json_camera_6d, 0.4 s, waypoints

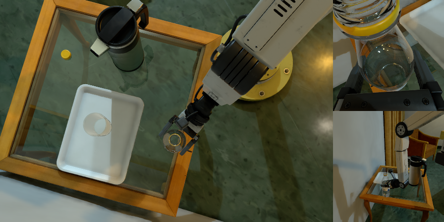R 19 88 955, -59 73 35, -75 -65 8, 68. Camera 1543, 0 -11 -99
{"arm": {"position": [0.019, 0.088, 0.955], "rotation": [-0.288, 0.212, -0.934, -0.752, -0.654, 0.083], "gripper": 0.068}}

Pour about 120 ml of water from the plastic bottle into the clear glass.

{"arm": {"position": [0.019, 0.088, 0.955], "rotation": [-0.288, 0.212, -0.934, -0.752, -0.654, 0.083], "gripper": 0.052}}
